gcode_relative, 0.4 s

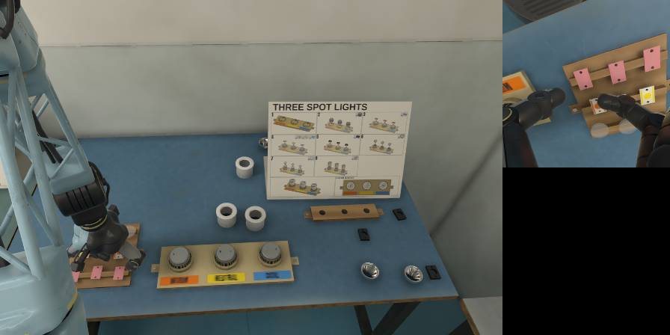R 455 93 56, 0 0 -100, 36 93 0, 43, tips 0 -41 166, 30 125 157, 0 25 160, -30 124 157. Base. Camera -16 -194 873, 69 -7 -72, -8 -100 2

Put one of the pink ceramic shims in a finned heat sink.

G91 G1 X-3.0 Y32.3 Z-5.7 A-0.3 B0.0 C11.6 S28.4
M100 (thumb) 0.0 10.1 -2.2
M100 (middle) 0.0 -1.1 0.5
